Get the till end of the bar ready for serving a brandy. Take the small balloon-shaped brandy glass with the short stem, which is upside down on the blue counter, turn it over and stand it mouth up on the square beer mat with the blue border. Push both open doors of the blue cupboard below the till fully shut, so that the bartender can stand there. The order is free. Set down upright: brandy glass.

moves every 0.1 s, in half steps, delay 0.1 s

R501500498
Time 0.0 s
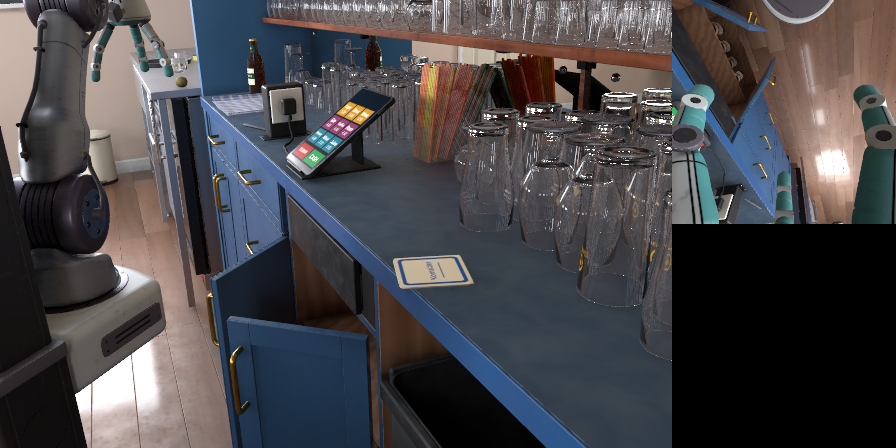C520 R413526530500600501409500542119t500431623i559534623m441534623e410496479

R505514492500504500500
R512536482497508501500
R521560468496512499500
R525578461494516501500
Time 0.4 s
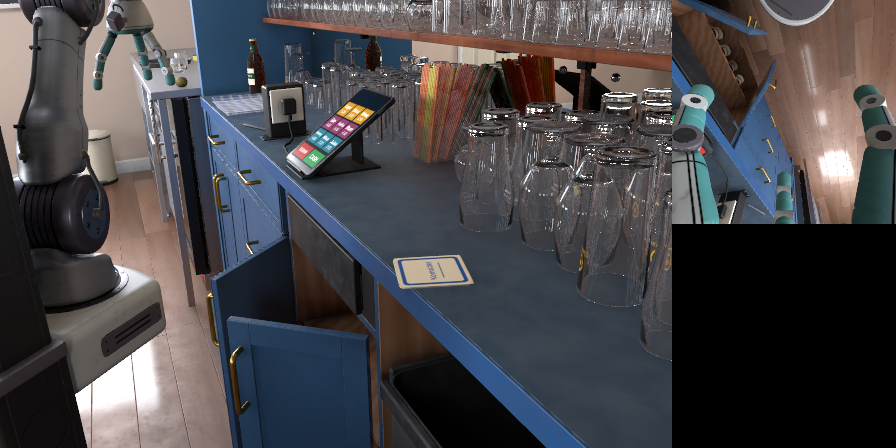C520 R414531528500600499411500546119t500431623i559534623m441534623e410494475

R528590456494520501500
R531596453493522500500
R530600450493522500500
R529600452493522500500
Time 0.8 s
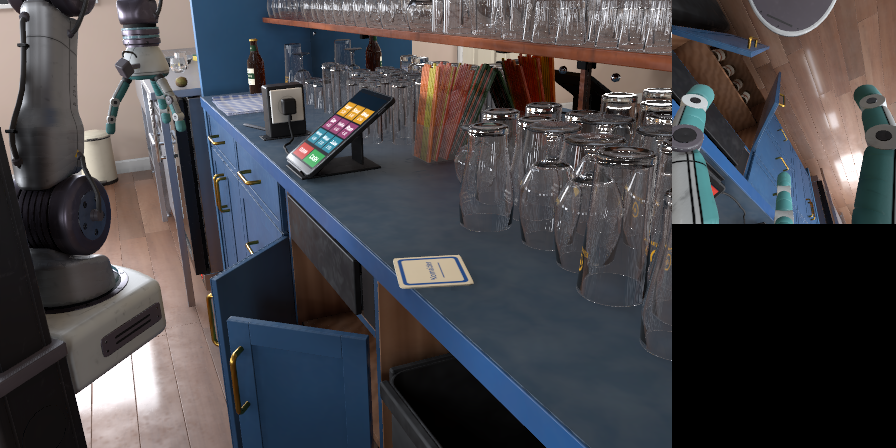C520 R420550519499600495418502558119t500431623i559534623m441534623e411490466

R527600451493524500500
R527600451494524501500
R527600451494524501500
R526600453494524501500
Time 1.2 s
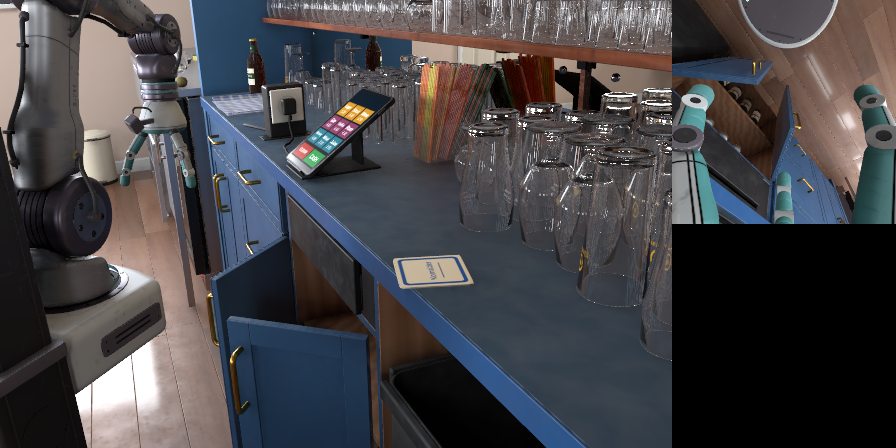C520 R426571509497600491429505570119t500431623i559534623m441534623e413490463

R526600453494524501500
R526600453494524501500
R525600454494526501500
R525600454496526502500
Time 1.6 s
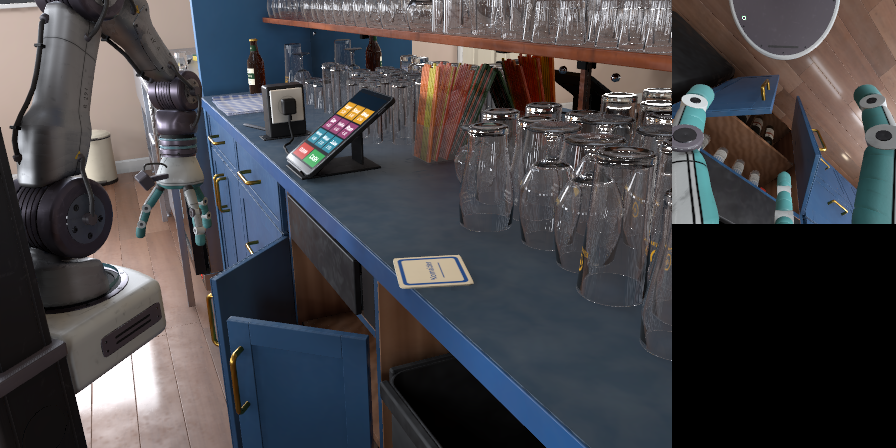C520 R432592499494599487442507581119t500431623i559534623m441534623e418492469

R525600454497526501500
R525600454497526501500
R524600456497528501500
R524600456500526500500
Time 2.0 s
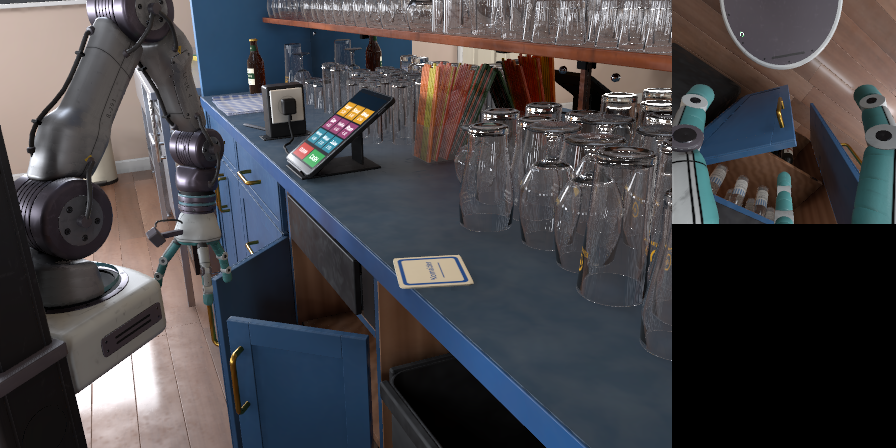C520 R437613489491599486459509591119t500431623i559534623m441534623e430501479

R523598460501524498500
R523592465504522498500
R521578478506516494500
R520562491508508491500
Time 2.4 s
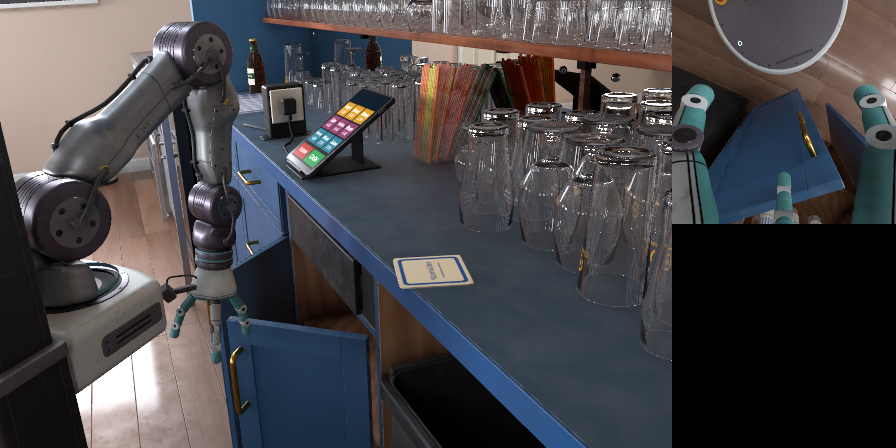C520 R442632481489599489475508596119t500431623i559534623m441534623e448517487

R520540513508500491500
R520520535507494493500
R520512549510496488500
R520516554519502482500
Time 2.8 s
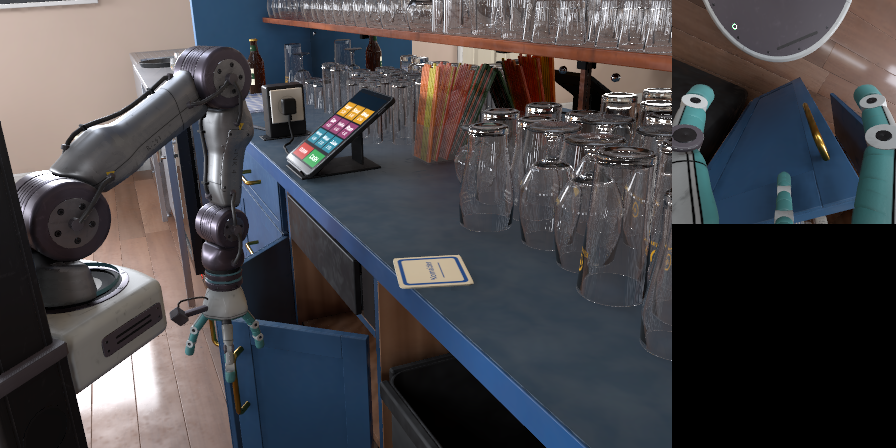C520 R447640485494600494474504597119t500431623i559534623m441534623e453526489

R522520555525508476500
R524522559530512476500
R527522558531516478500
R529522557533518479500
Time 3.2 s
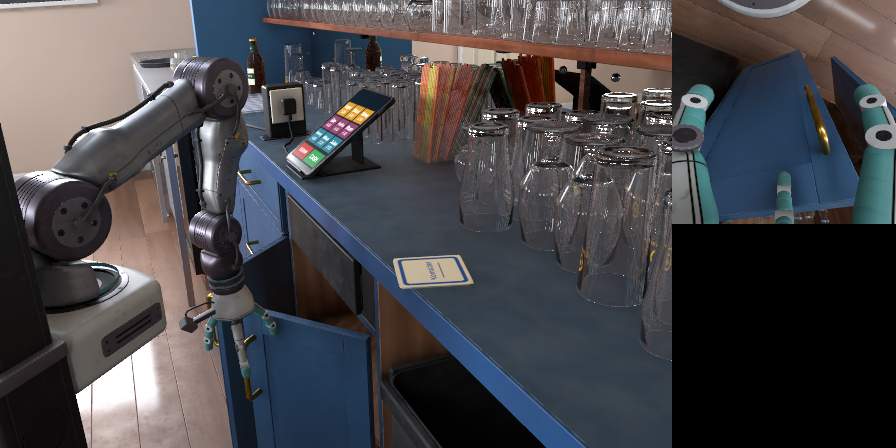C520 R452644497510599512480490598119t500431623i559534623m441534623e451530494

R532520554532518480500
R532518550531516482500
R533516545529516485500
R531514540528516487500
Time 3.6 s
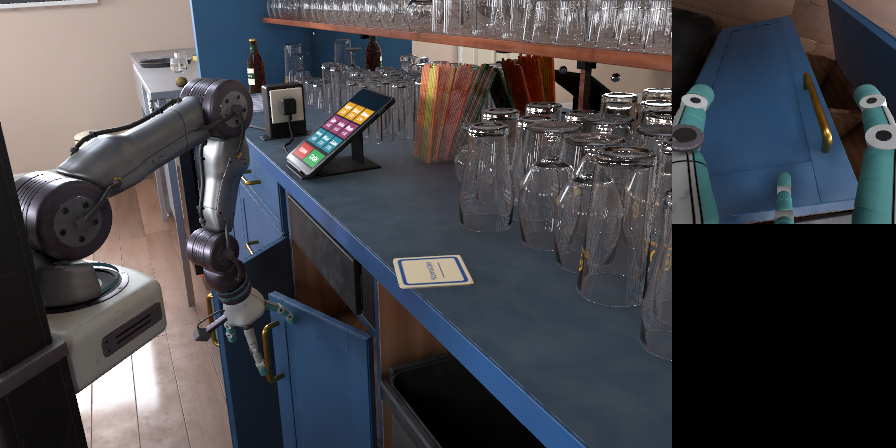C520 R458648508525592531490471595119t500431623i559534623m441534623e452538498

R532512535527514489500
R530510531524514489500
R529508529522512493500
R529508526522512493500
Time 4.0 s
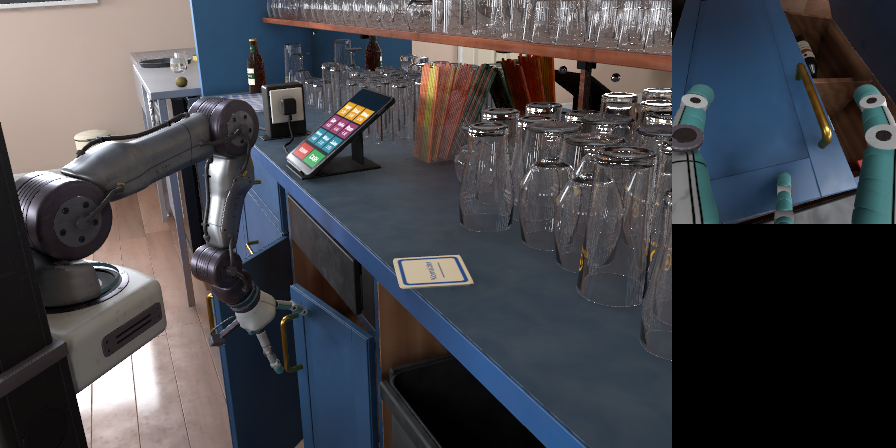C520 R465650516535583543496455589119t500431623i559534623m441534623e453546500

R526506522519510493500
R526506519518510495500
R524506518516508494500
R522504517516508494500
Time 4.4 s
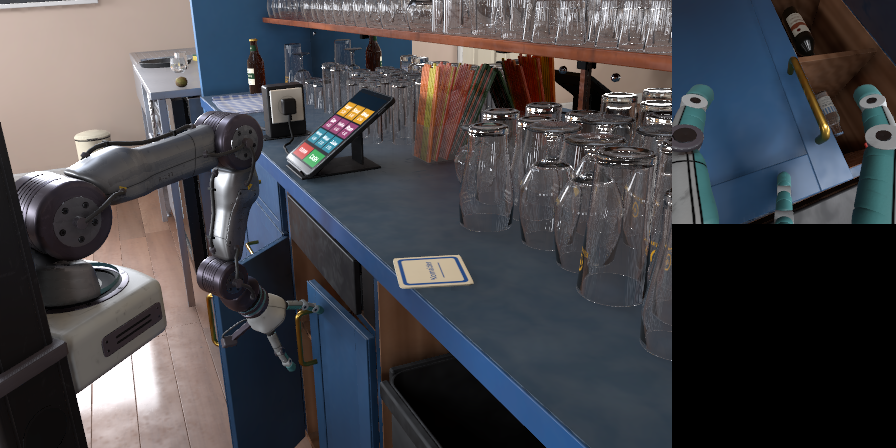C520 R471652521542575551501444583119t500431623i559534623m441534623e454552500

R517502511512506496500
hold
hold
hold
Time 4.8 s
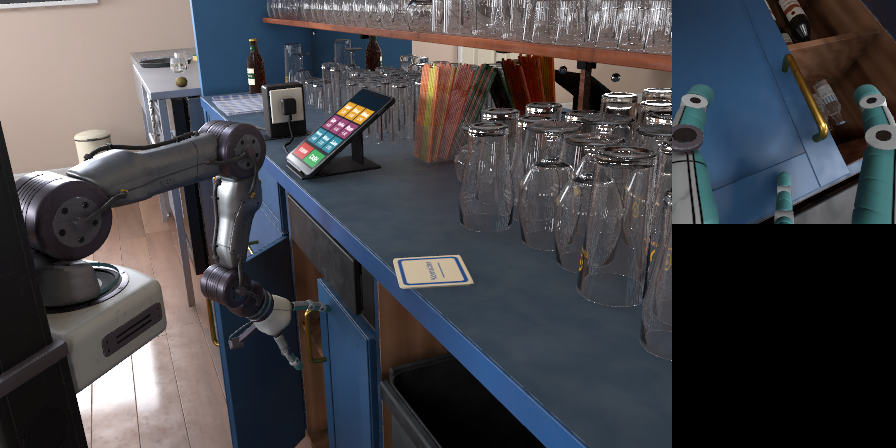C520 R473652523546571554502438579119t500431623i559534623m441534623e455555500

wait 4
R484480506504500505500
R466460519508502510500
R449444531511500512500
R437440538512498515500
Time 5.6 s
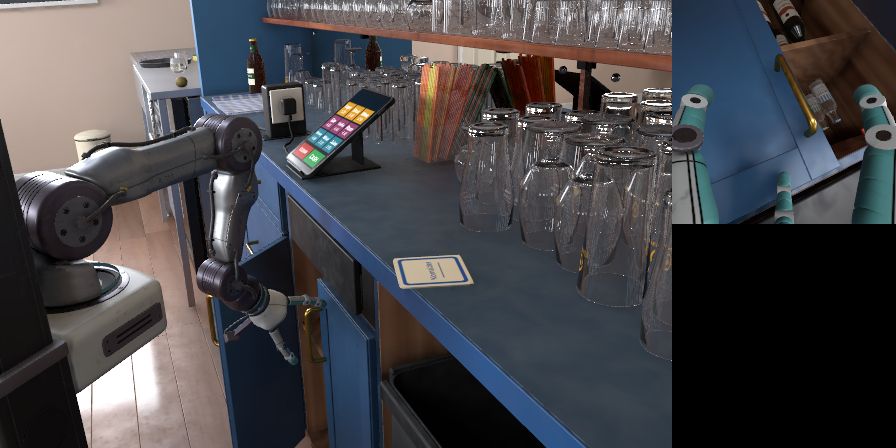C520 R470648525544571556505436577119t500431623i559534623m441534623e453552501

R427438546512496518500
R421440551511494519500
R416448555509492520500
R412456557509490520500
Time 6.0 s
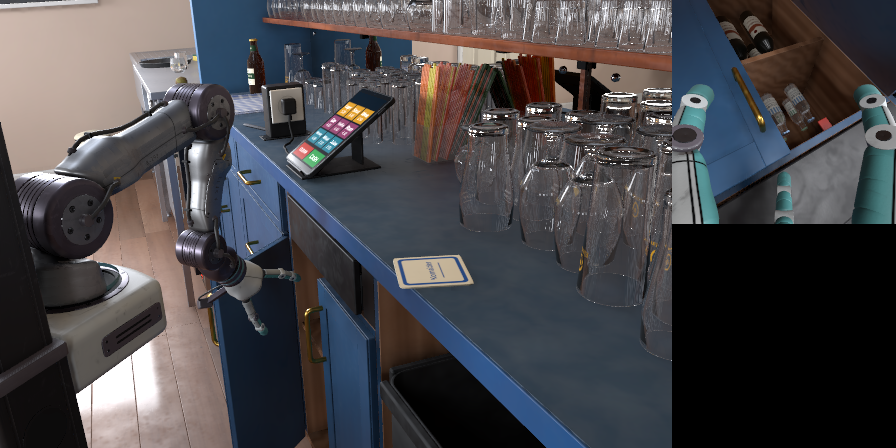C520 R456636534534571562511431572119t500431623i559534623m441534623e441539506

R409466562507490519500
R408474564504490519500
R409486567501490517500
R409498570500490519500
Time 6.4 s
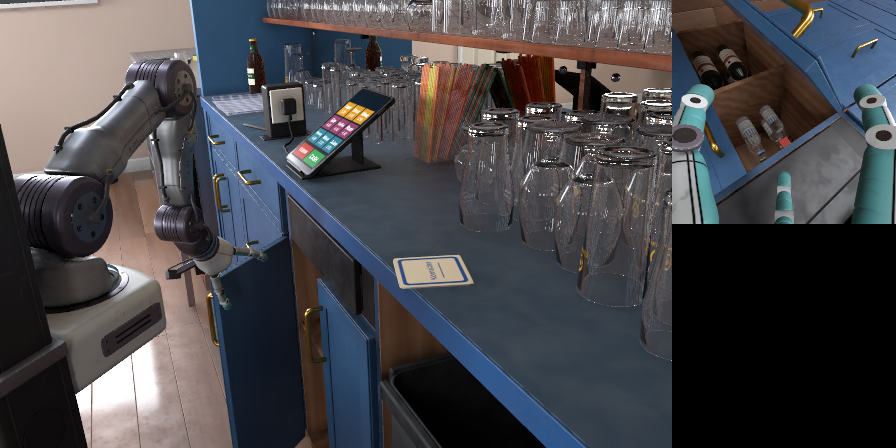C520 R438629546520572567516430570119t500431623i559534623m441534623e427530508

R411514571497492519500
R416524570494496520500
R431536562493504522500
R447542552492512523500
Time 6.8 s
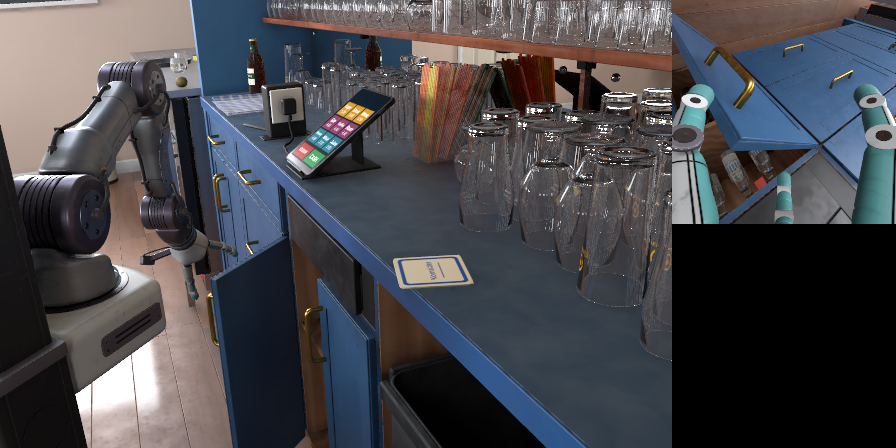C520 R420631561508575565521435573119t500431623i559534623m441534623e415532512

R471544534489520524500
R495538516490526522500
R520526494494526517500
R539512480496520509500
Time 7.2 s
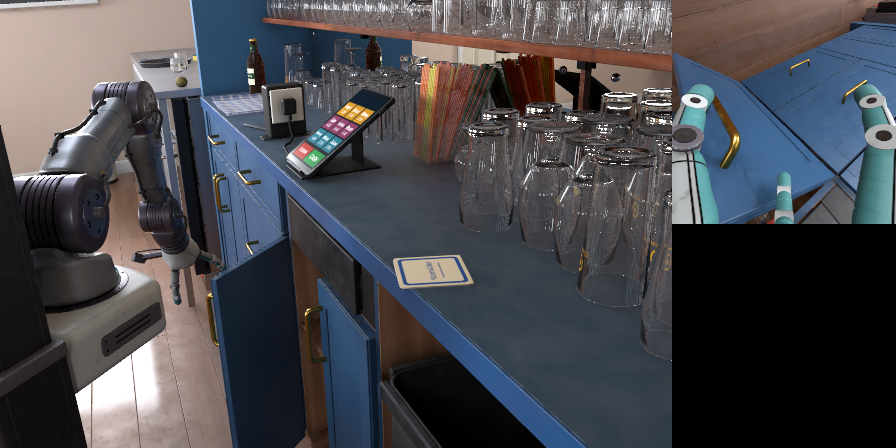C520 R413639568503580560537443574119t500431623i559534623m441534623e411540515

R550506471500512500500
R558506466504504493500
R563506469508502488500
R568506473506500487500
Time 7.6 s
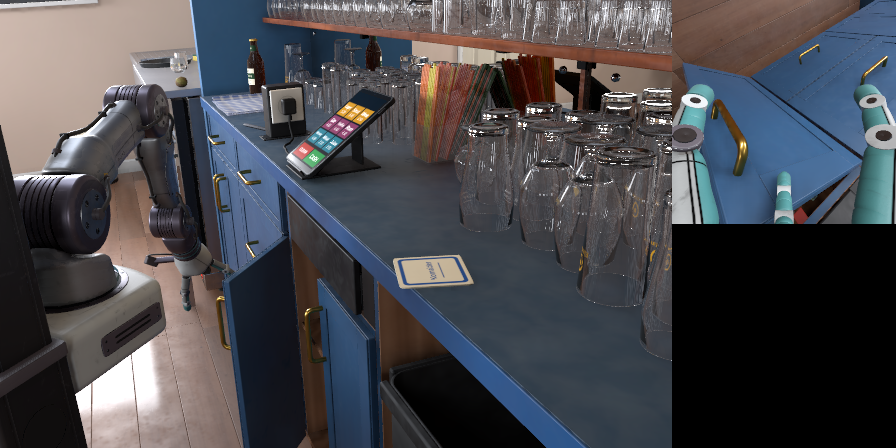C520 R422643564508581558548446569119t500431623i559534623m441534623e417541515

R572508478506502487500
R571508482504502486500
R568508487504502486500
R563506491504502486500
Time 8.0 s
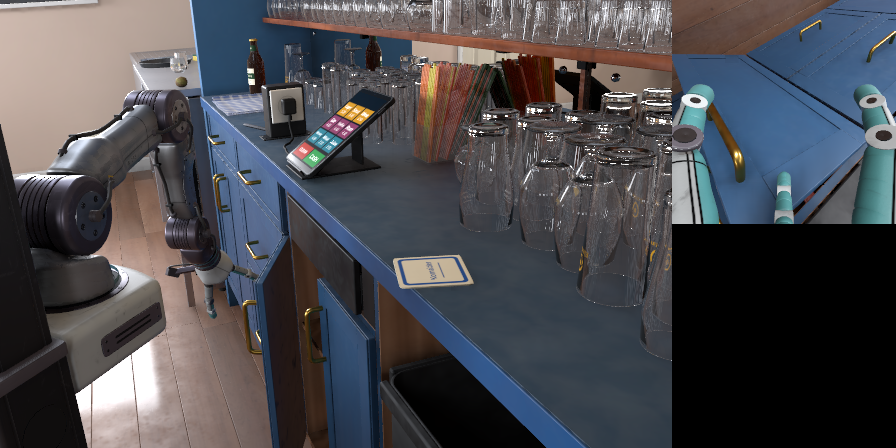C520 R435644560515577562544439566119t500431623i559534623m441534623e425544514

R558506495505502489500
R552504498502502489500
R548504500502500489500
R545504501502500489500
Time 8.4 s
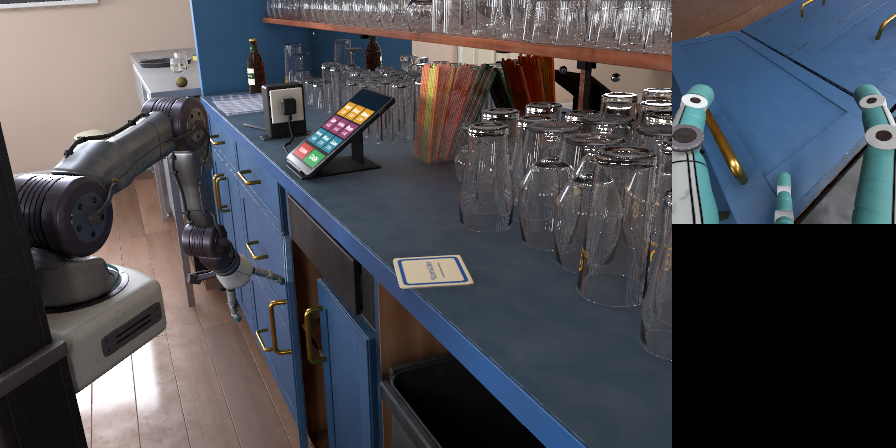C520 R447646559522574563539434564119t500431623i559534623m441534623e431547512

R541504503503500492500
R536502504502502494500
R531502504502500494500
R528502501502500494500
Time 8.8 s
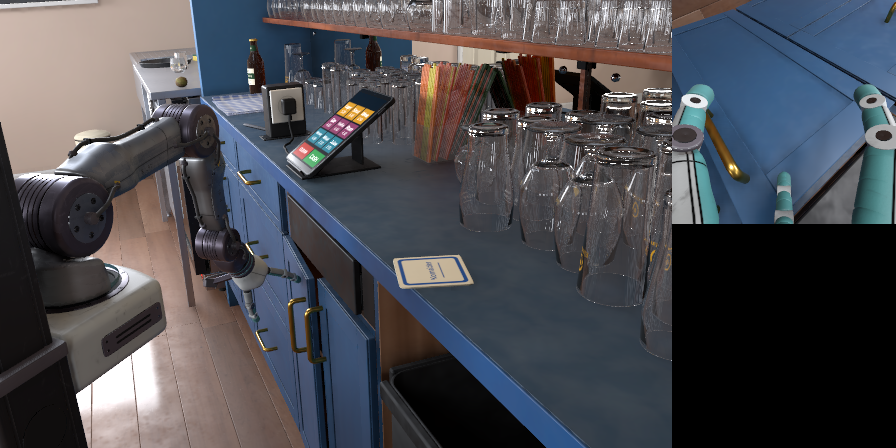C520 R455647561527572564535431563119t500431623i559534623m441534623e435550511

R519502500
hold
hold
hold
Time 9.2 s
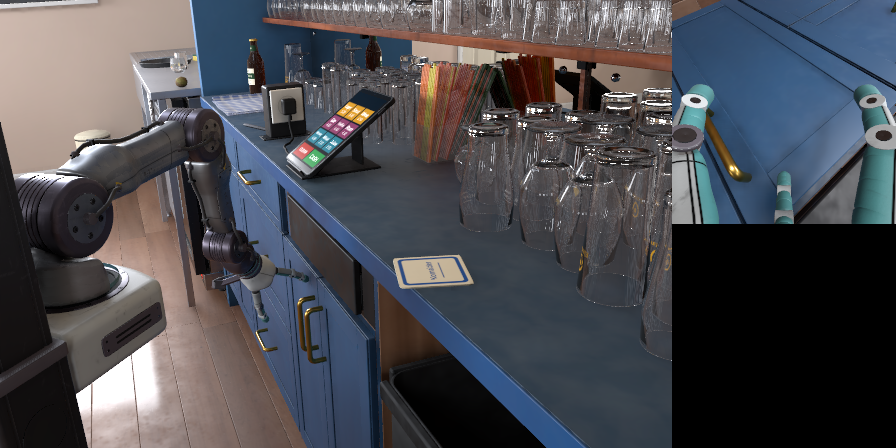C520 R459647561529571565533429563119t500431623i559534623m442534624e437551511

R495478485501504503500t500505500i496498500m503498499
R490454472503506507500
R484432459503510509500i496498500m504498500
R484420451505514510500t500504500i496498500m503498500
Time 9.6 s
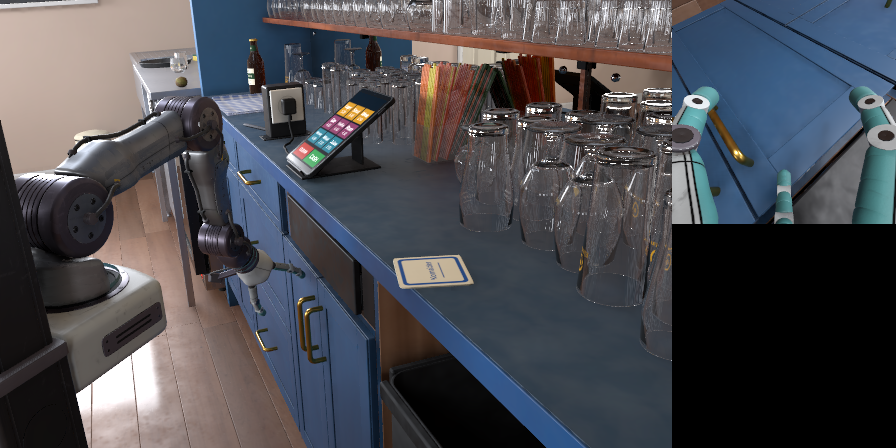C520 R458643559529571565536430561116t500435623i556532624m444532623e437546510

R487410446507516512500t500503501i496497501m505497501
R490406446507518512500t500517503i477487503m524486503
R494404443507518512500t500504501i493496501m507496501
R498402444508520513500t500517501i477486500m523487500
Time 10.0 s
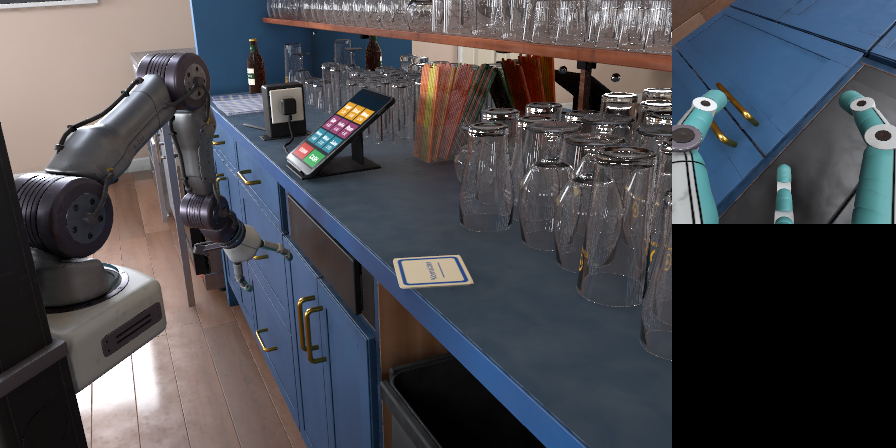C520 R455623547530570564549431553091t500445625i545526626m456525625e435528504

R504400446510520511500t500492497i511506497m488507497
R511400447511522509500t500492498
R518402450511522509500
R526404453512524508500
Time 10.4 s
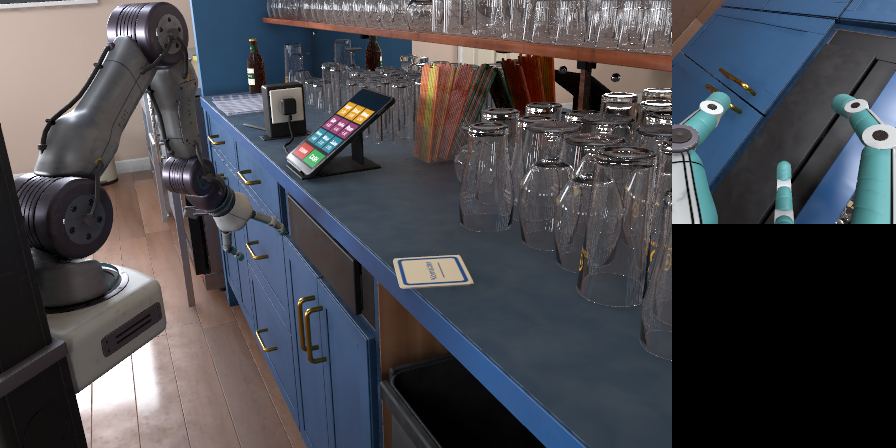C520 R456603536534568564561432540099t500442624i547527624m452528624e432510491

R537404455514526504500
R544406455517526504500
R553412458516528501500
R565418463518528498500
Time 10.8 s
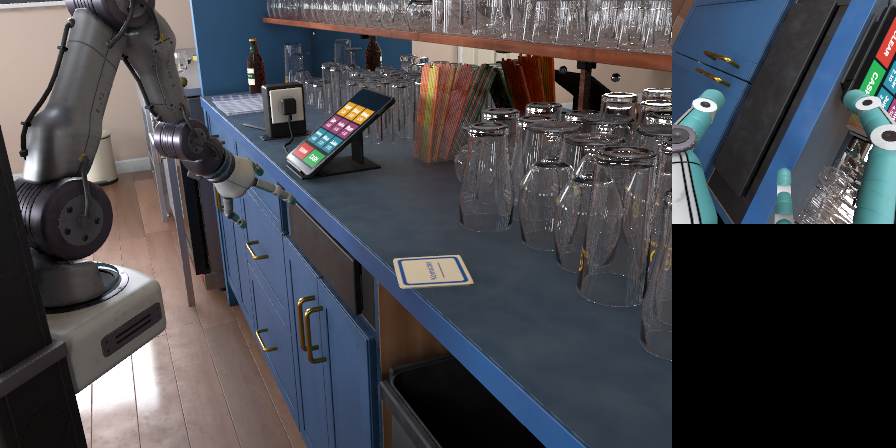C520 R463583528543563564569431522107t500439623i552530623m448530623e426496473

R577426469519528493500
R587434473521526490500
R595446479519524486500
R602456483519522482500
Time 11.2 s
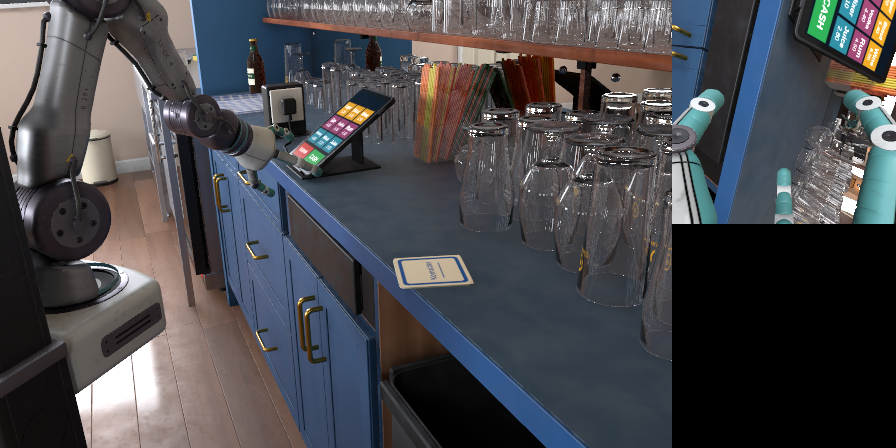C520 R478568522558552563568426499108t500439623i552530623m447530623e423491462

R608468489519520479500
R611480494518518476500
R614494498516516472500
R614504501512514470500
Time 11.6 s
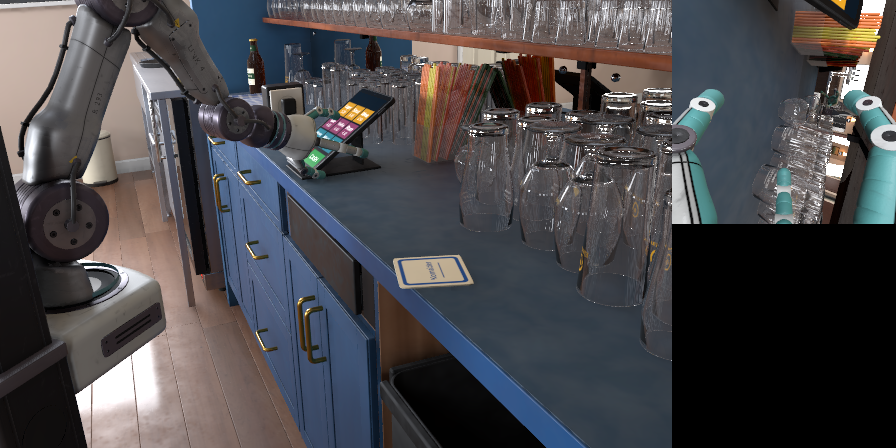C520 R500562521572535560555419481108t500439623i552530623m447530623e431494465

R614514505509512468500
R610522507509510468500
R597528509506508468500
R584530507504506472500
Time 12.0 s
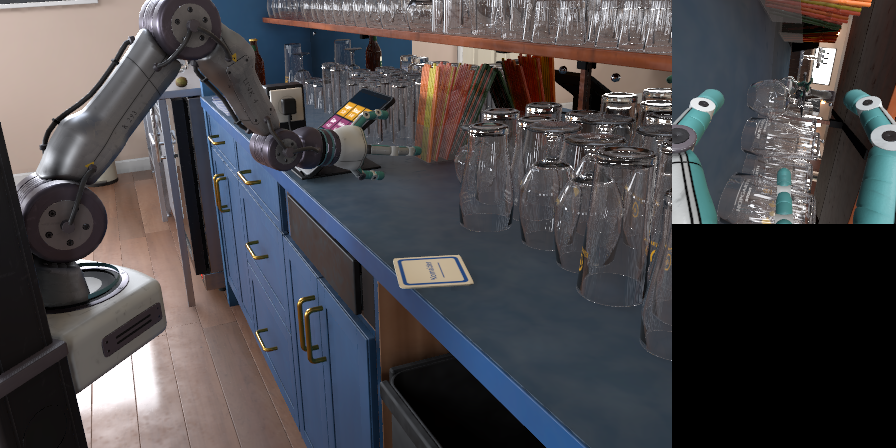C520 R523564523582514555535411471108t500439623i552530623m447530623e448506472

R565526507503506478500
R547520505504504483500
R525512502502502489500
hold
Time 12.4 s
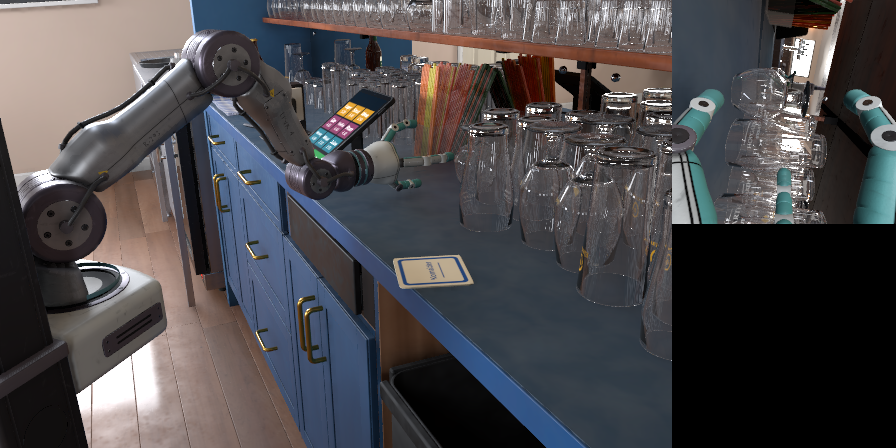C520 R535568524585501553521408468108t500439623i552530623m447530623e459519476

hold
R498500499
R502500504
R517500521500498500500
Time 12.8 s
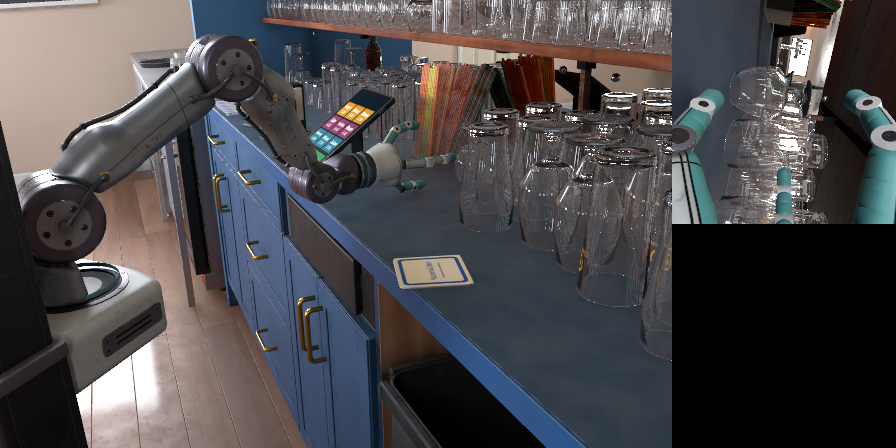C520 R535569524585500553520407468108t500439623i552530623m447530623e460521476

R534498539
R546498550500496500500
R551498550
R553500544
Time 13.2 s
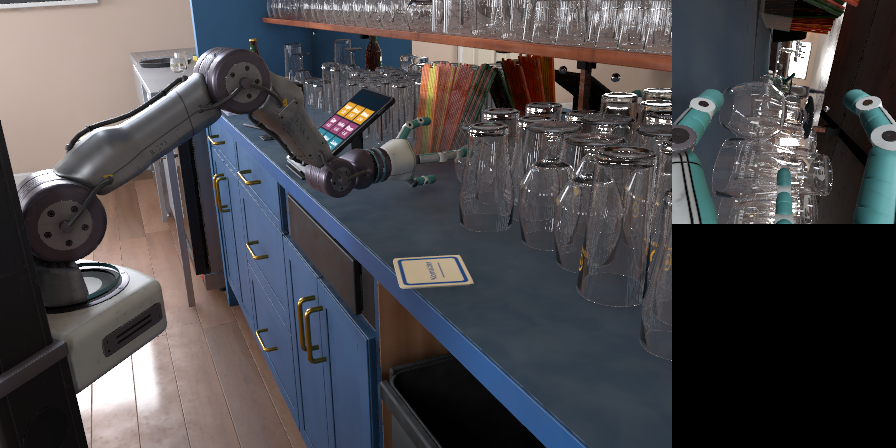C520 R543569532584500554520407468108t500439623i552530623m447530623e462526479

R549500535
R540502523
R529504514
R524506511
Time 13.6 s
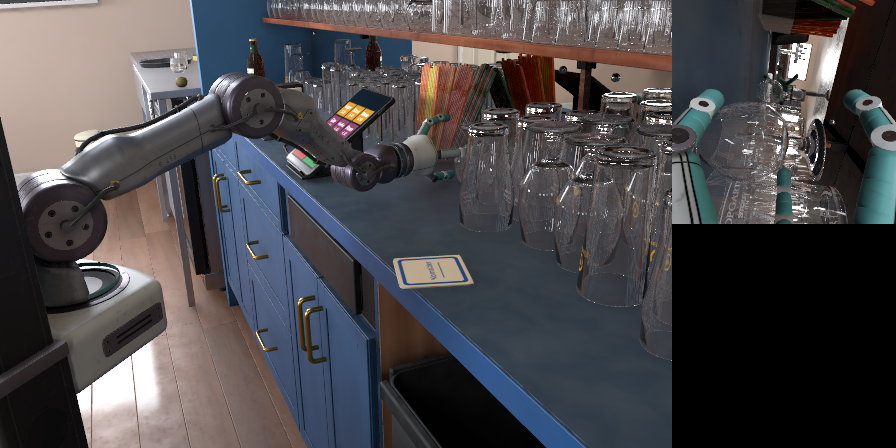C520 R552569539584500555521407468108t500439623i552530623m447530623e465535481

R521506509
hold
hold
hold
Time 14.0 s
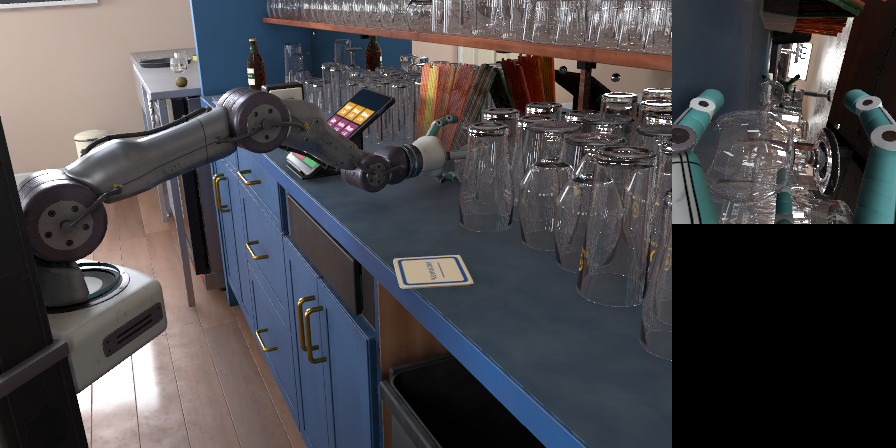C520 R556571541584500554520407468108t500439623i552530623m447530623e467541482

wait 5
Rt500512502i489494502m512493502
Rt500516502i486492502m514492502
Rt500515502i486492502m514492502
Rt500511500i486492500m514492500
Rt500514500i486492499m514492500
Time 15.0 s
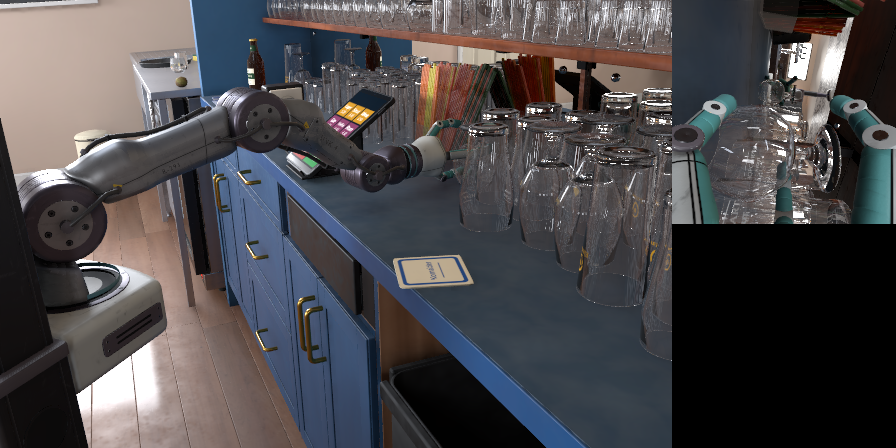C520 R556570541584500554520407468086t500449625i541524625m455526624e467541482

Rt500517500i487493499
Rt500521499i489494499
Rt500523499i491495500
Rt500524498i491495500
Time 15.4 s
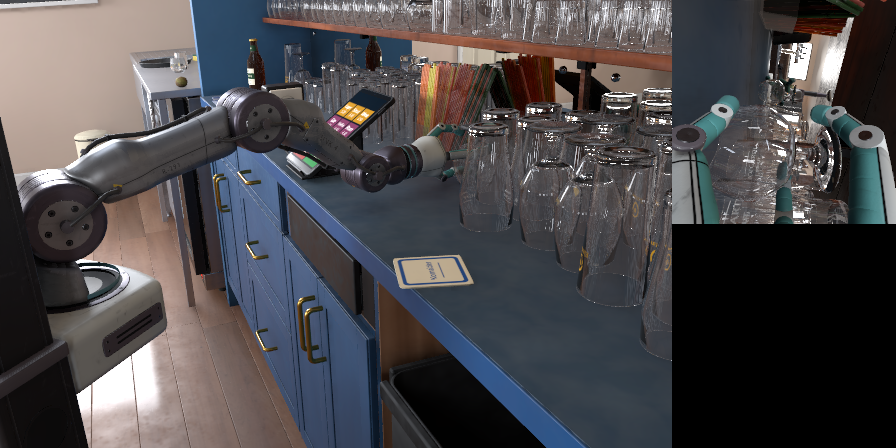C520 R556571541584500554521407468074t500452626i527516624m455526624e467541482

Rt500523497i491495499
hold
hold
R493488503
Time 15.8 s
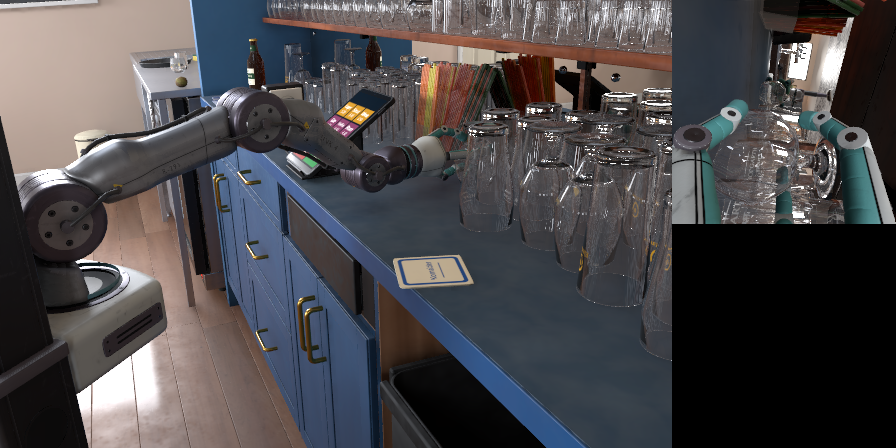C520 R556571541584500554521407468067t500459626i518511624m450529623e467541482

R487478506500498500500
R478476500
R471476493500498500500
R457476482
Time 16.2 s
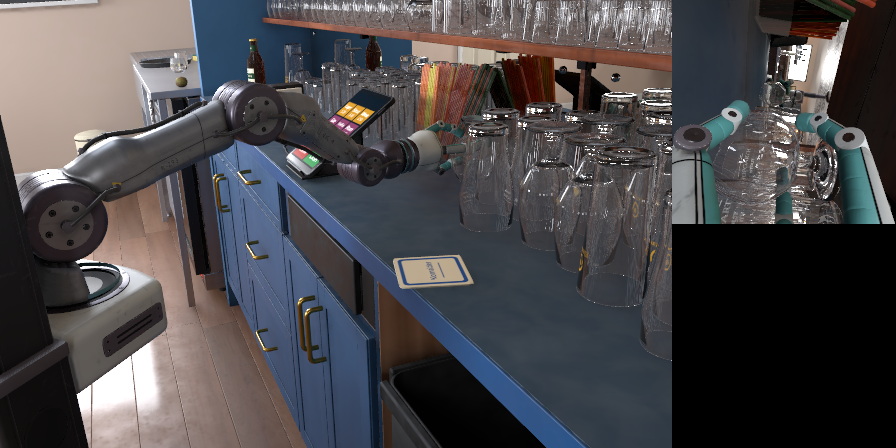C520 R554568541583500555521407469065t500460625i516509623m449530623e466537482

R443474470
R433472463
R430472461500498500500
R436476466
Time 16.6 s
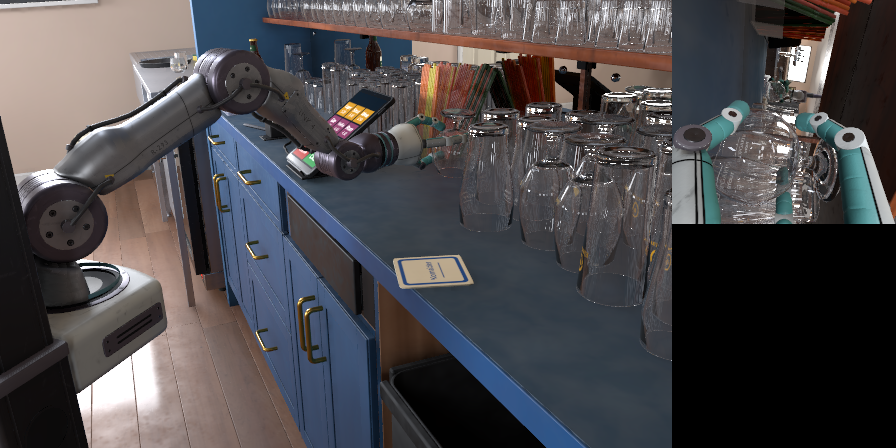C520 R543563536583500556521407469065t500460625i516509623m449530623e460524479

R449480472
R470488483
hold
hold
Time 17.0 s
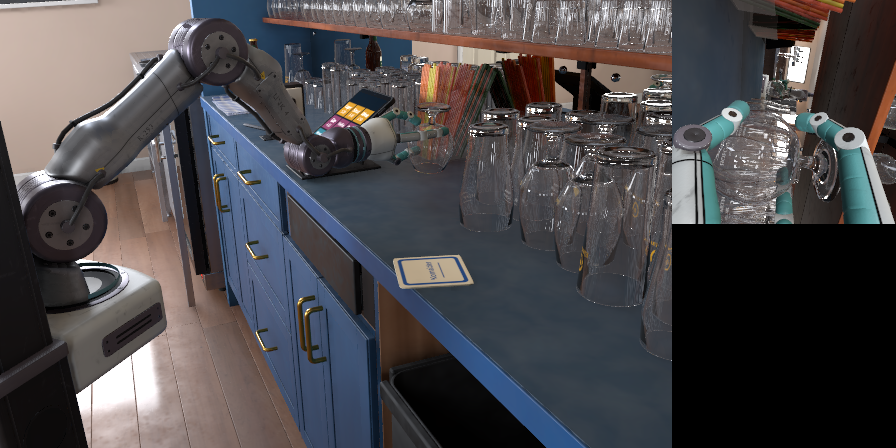C520 R533559531583500556522407469065t500460625i516509623m449530623e455515476

hold
hold
hold
R491500480486502493500
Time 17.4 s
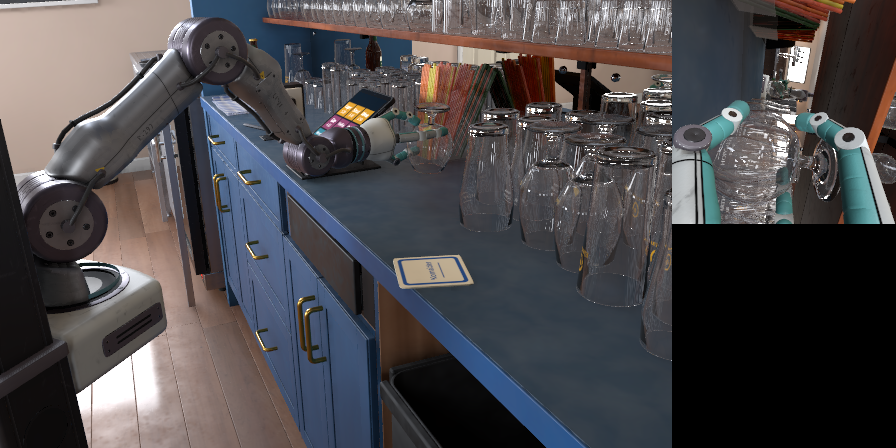C520 R533559530582500557522407469065t500460625i516509623m449530623e455515476

R482500462468504486500
R476500441451504480500
R474500430442506476500
R473502420434506473500
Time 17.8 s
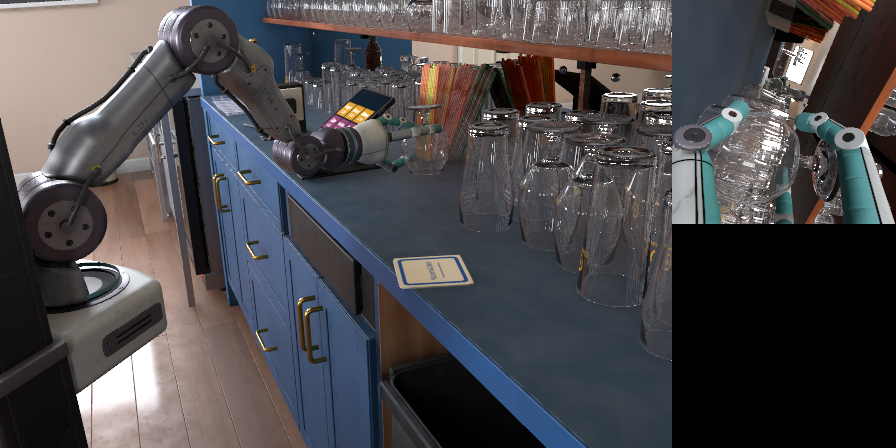C520 R529560522584505554511401493065t500460625i516509623m449530623e453511473

R473502413428506472500
R475500410425504472500
R480500410424504474500
R483502410424504477500
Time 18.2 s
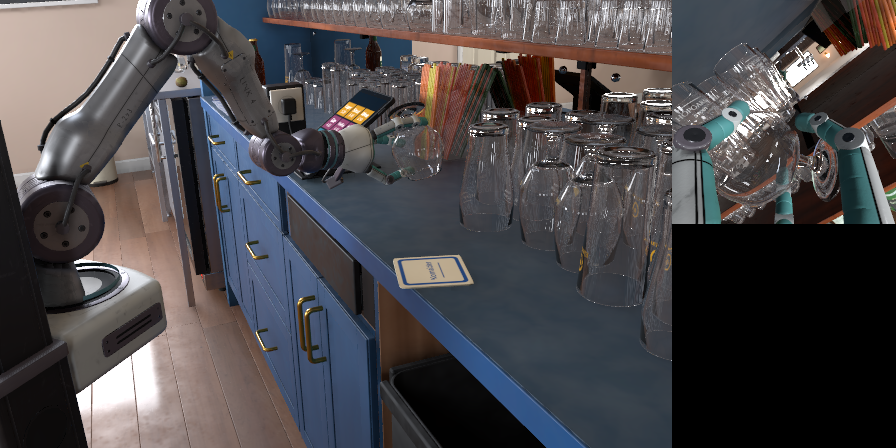C520 R524560505588513546492409541065t500460625i516509623m449530623e448504466

R485502409424504477500
R488502409424504477500
R491502408424504477500
R495502406423504479500
